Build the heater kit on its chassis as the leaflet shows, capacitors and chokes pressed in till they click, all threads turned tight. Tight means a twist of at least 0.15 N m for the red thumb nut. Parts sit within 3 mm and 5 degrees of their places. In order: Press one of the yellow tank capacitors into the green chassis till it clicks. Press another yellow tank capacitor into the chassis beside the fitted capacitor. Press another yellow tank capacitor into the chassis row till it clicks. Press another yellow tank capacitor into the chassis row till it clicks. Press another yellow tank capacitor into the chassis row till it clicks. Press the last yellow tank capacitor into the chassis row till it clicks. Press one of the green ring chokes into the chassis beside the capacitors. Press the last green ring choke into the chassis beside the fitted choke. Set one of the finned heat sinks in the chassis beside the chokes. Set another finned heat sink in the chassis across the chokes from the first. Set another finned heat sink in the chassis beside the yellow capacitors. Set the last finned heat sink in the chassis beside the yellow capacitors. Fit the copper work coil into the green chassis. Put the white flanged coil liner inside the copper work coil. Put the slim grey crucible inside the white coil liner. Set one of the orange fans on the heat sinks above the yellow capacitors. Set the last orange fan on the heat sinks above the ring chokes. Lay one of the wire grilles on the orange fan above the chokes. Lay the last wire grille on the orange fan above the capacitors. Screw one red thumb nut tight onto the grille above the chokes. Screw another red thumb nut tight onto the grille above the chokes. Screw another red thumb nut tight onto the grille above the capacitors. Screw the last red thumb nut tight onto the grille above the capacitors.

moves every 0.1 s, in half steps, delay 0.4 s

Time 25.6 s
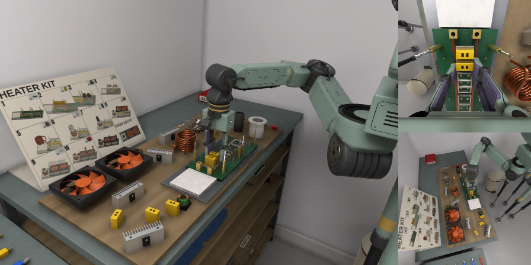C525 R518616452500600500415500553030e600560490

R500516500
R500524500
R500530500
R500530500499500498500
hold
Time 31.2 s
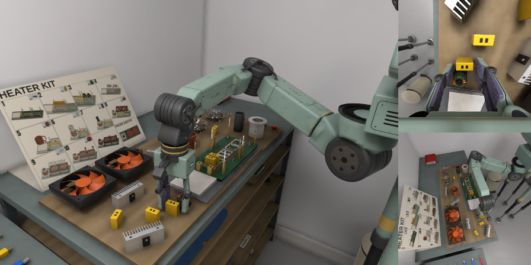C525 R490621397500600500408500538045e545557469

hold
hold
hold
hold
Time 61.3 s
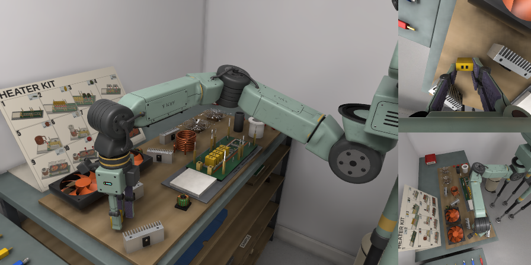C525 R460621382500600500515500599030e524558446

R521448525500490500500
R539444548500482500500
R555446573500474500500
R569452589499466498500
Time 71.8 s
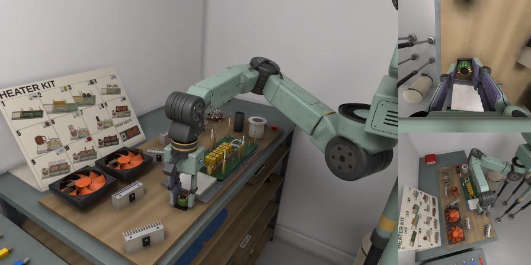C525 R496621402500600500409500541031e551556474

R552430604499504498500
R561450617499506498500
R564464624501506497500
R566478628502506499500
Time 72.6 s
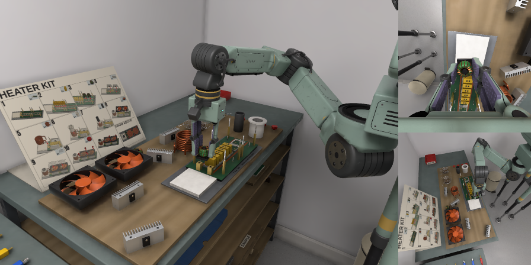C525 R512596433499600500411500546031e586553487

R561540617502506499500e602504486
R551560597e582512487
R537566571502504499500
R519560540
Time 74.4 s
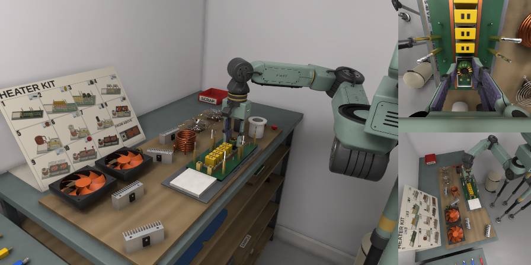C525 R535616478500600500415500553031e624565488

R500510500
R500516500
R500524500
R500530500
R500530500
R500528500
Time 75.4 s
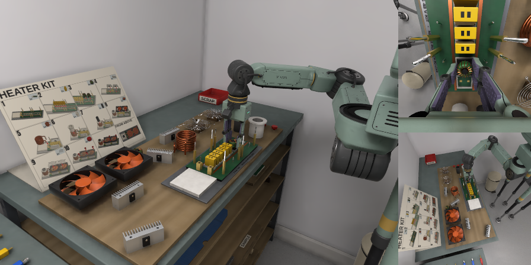C525 R535617478500600501415499553031e624566488

R500494500
hold
hold
R500494500500500500515
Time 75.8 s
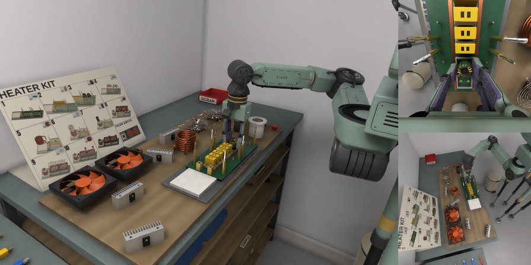C525 R535617478500600501415499553031e624565488

hold
hold
R500502500
hold
hold
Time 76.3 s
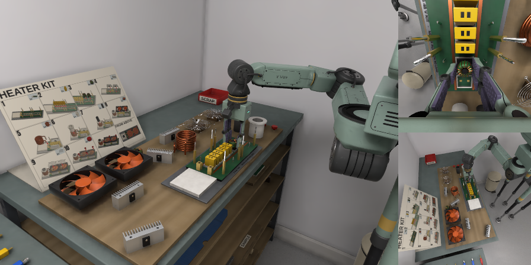C525 R535616478499600501415499553038e624565487

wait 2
R500484500
R500462500
R500436500
R497420499
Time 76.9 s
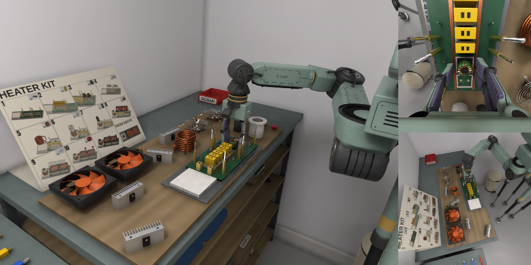C525 R535616478500600501415499553046e624565487

R483420497499502498500
R459430493499506498500
R422448486500510500500
R392466479500512500500
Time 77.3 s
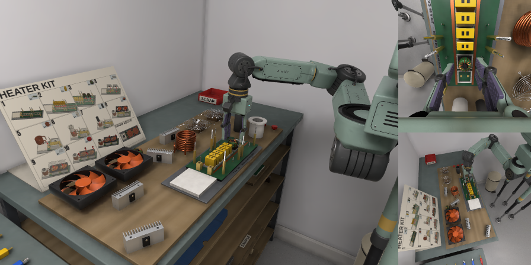C525 R535607478500600501415499553046e623560486

R374484474500516500500
R369496472500516500500
R370506474501516502500
R370514474501516502500
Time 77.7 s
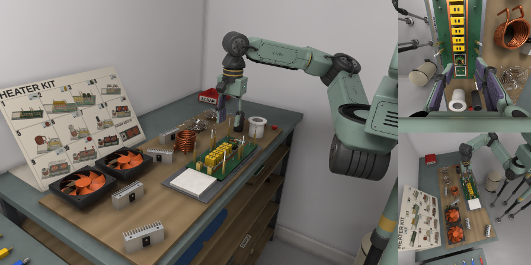C525 R524594476500600500418500557046e608551486

R365522474501518502500
R371528476501518502500
R371534476501516502500
R378540477502516504500
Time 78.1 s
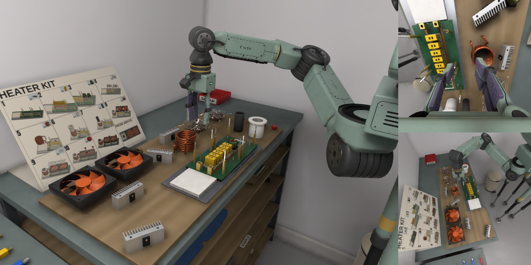C525 R497593471501600500425501566046e581549484

R390546480502514504500
R411548485501512502500
R445540491501506502500
R471534496501504502500
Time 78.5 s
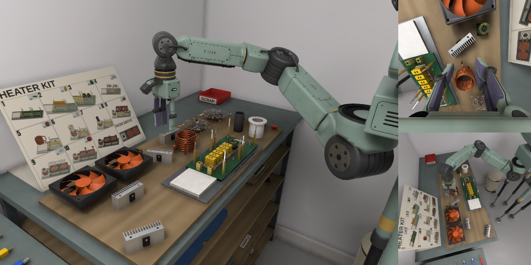C525 R471598465501600499433501574046e556552475

R488520499
R496510500
hold
hold
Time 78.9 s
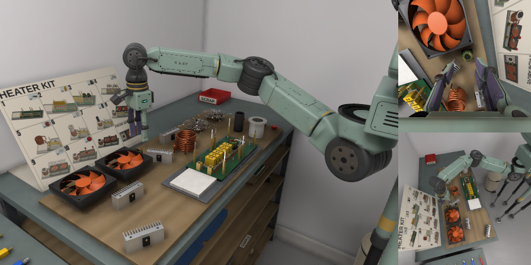C525 R455606462501600500438501579046e544557469

R501500502501500502493
hold
R500500500500500500500
hold
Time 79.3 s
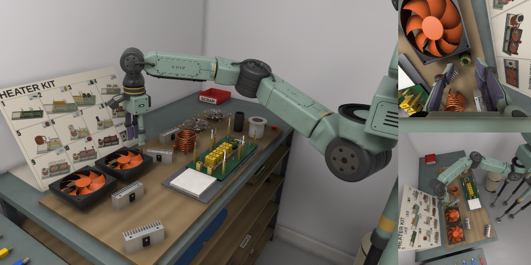C525 R454608462500600500439500579046e544558469

R500504500
R499516503500498500500
R497530504500496500500
R497542504
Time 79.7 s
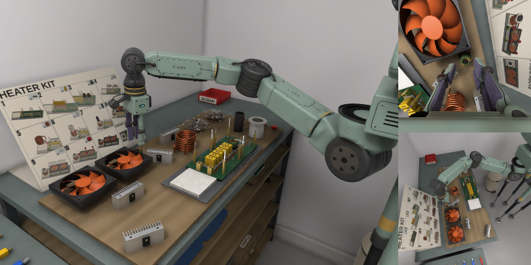C525 R454608462500600500439500579039e544558469

R499546503500498500500
R500544500
R500536500
R500522500
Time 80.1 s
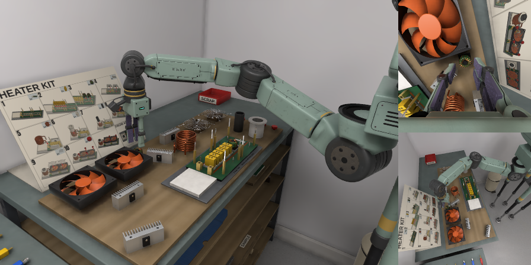C525 R454612463500600500438500578039e544561470

hold
hold
hold
R500500500500500500482
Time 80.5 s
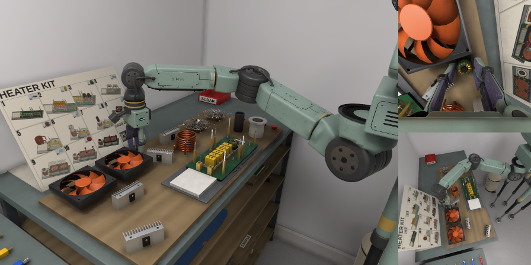C525 R454621463500600500437500578039e544564471

hold
hold
hold
hold
hold
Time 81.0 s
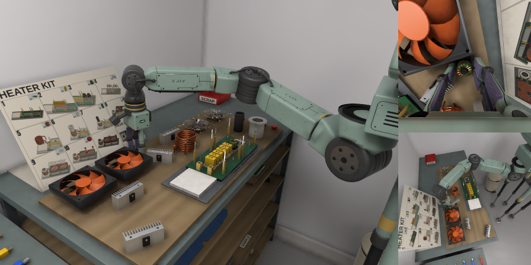C525 R454621463500600500437500578037e544564471

hold
hold
hold
hold
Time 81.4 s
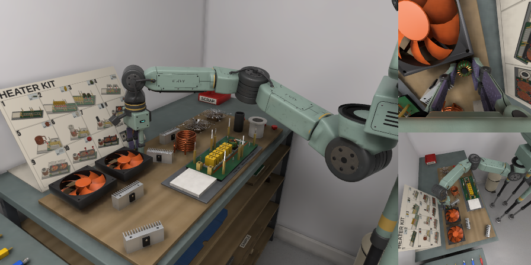C525 R454621463500600500437500578032e544564471

R500482500
R501460502
R508432503
R520418506
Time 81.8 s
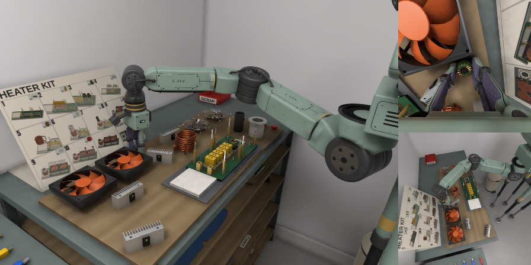C525 R454621463500600500437500578031e544564471

R556414515500498500500
R591422527
R617438535500498500500
R626452537499498498500
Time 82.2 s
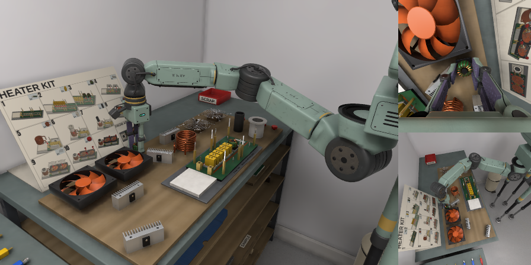C525 R455612463500600500437500578031e546558471

R634466540498496496500
R637476540
R640486541499496498500
R639494540
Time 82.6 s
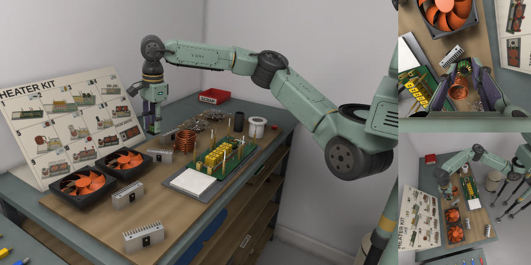C525 R474597469499600501436499577031e566550479

R637506541499496498500
R637518541
R632536539
R621554535499498498500
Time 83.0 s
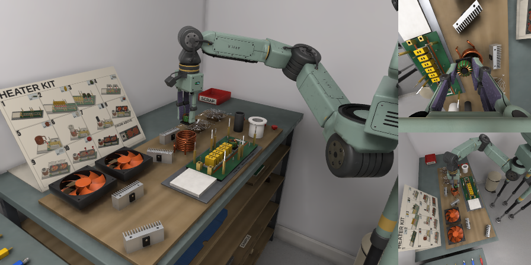C525 R502592477499600501434499575031e594548485

R595572527
R567580519499498498500
R534568510499498498500
R513548505
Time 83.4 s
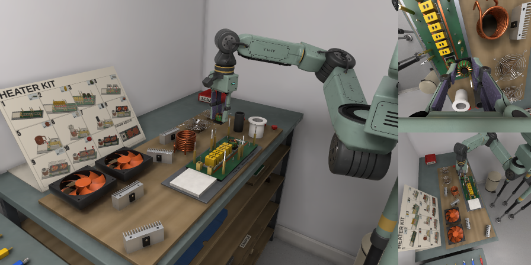C525 R529597485499600501433499574031e621554485

R503526501
hold
hold
hold
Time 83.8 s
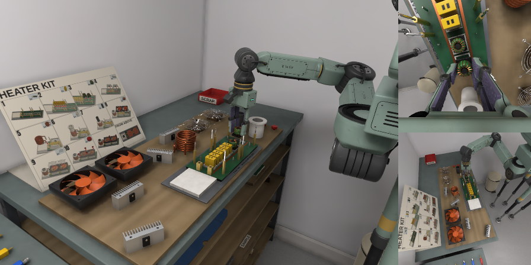C525 R541611488500600500432500573031e630562485

R502508499
R502516499
R500518500
R500514500
R500508500
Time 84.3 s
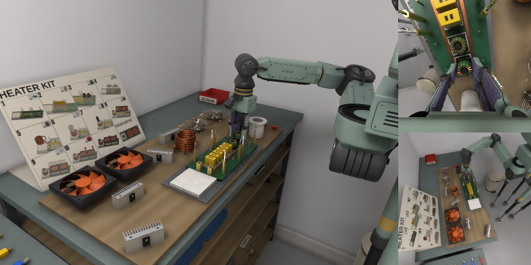C525 R541613488500600500432500573031e631562485

hold
hold
R499500498
R499492498
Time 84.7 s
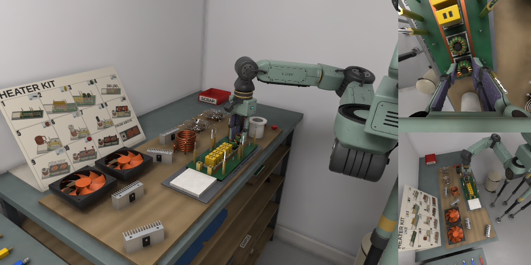C525 R541616488500600500432500573031e631563485

R499484498
R500480500
hold
hold
hold
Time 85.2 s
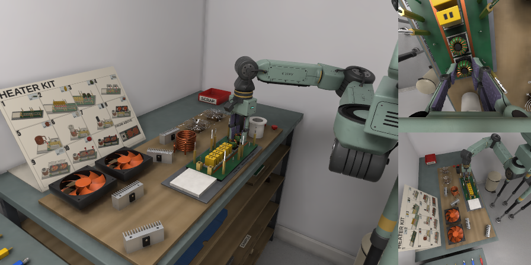C525 R541615488500600500432500573031e631563485

R500508500
R498516501501500497500
R498518501
R498516501
hold
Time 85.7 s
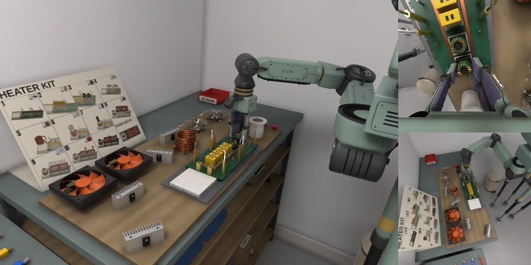C525 R541613488500600500432500573031e631562485

hold
R500500500
R500492500
R500486500
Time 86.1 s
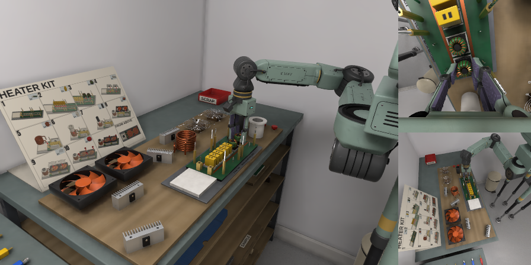C525 R541616488501600501432500573031e630563485

R500482500
R500488500
hold
hold
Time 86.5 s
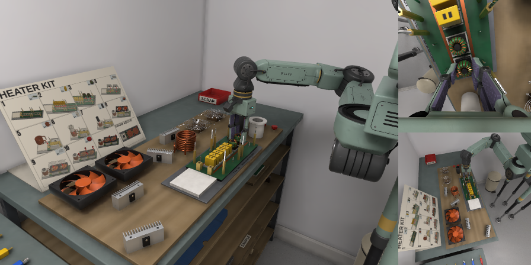C525 R541615488501600500432501573031e630562485

R502508499502500499500
R502516499505500496500
R502520499
R500516500
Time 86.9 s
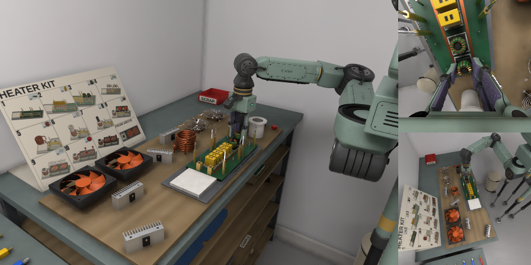C525 R541613488501600501432500573031e630561485

hold
hold
R500498500
R500490500
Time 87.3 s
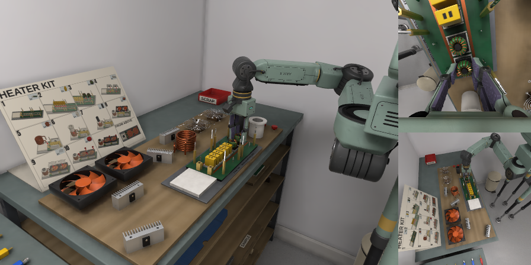C525 R541616488503600503432500573031e629562485

R502480499
R500480500
R500488500
hold
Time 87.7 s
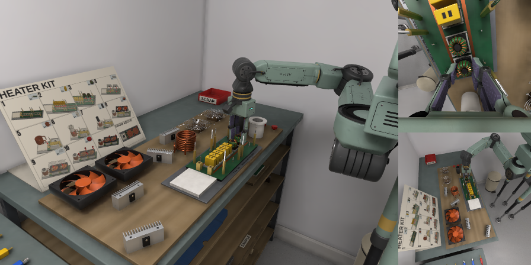C525 R541616488503600502432500573031e629562485

hold
R500508500502500499500
R500518500
R499520498
